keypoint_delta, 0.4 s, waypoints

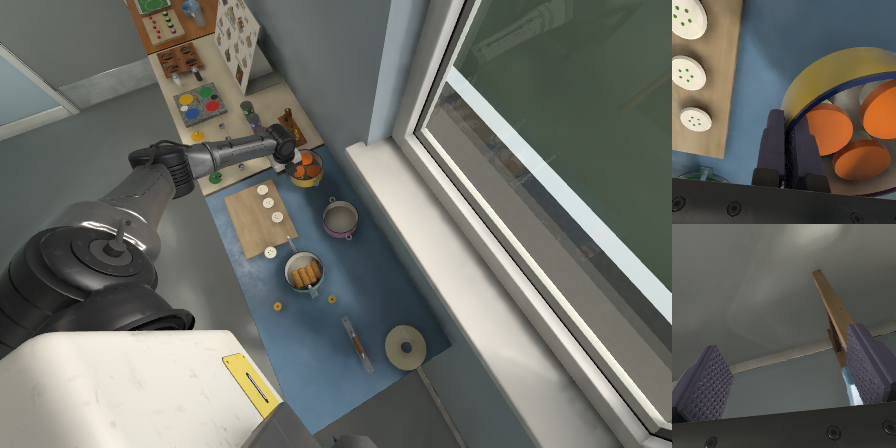R -249 833 -447, 0 100 0, -32 0 95, 94. L -165 822 513, -1 100 0, 85 1 52, 5. Base. Head 46 69. Camera 947, 0 93 36, 100 0 0

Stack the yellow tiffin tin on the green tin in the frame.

R500498501 L541443366498499498505500504 B500500500
